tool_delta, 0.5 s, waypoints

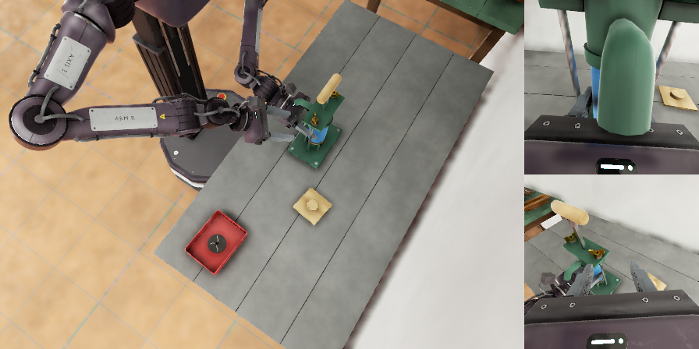R 57 909 469, 86 50 9, 11 0 -99, 60. L 169 1098 558, 80 25 -54, -56 1 -83, 57. Base. Camera 1974, -1 94 34, 100 1 0

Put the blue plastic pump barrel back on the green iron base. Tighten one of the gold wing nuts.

R500500499 L493500501500500500515 B500500500
